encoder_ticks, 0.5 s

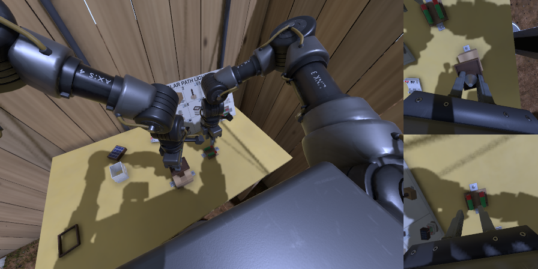R joints 106 29 -126 113 -58 2 75, 477 -229 87, 0 0 -100, -100 -10 0, 34. L joints 118 -13 -119 111 -48 15 -84, 380 -46 151, 0 0 -100, -90 44 0, 26. Torso joints 782. Base. Camera 120 -31 623, 58 -25 -77, -40 -92 0
3250,2373,612,3332,1382,2073,2901,34,3395,1899,698,3307,1500,2213,1090,26,782,0,0,2048

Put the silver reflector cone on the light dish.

3251,2373,613,3333,1382,2074,2902,34,3426,1883,666,3311,1550,2221,387,0,781,0,0,2048
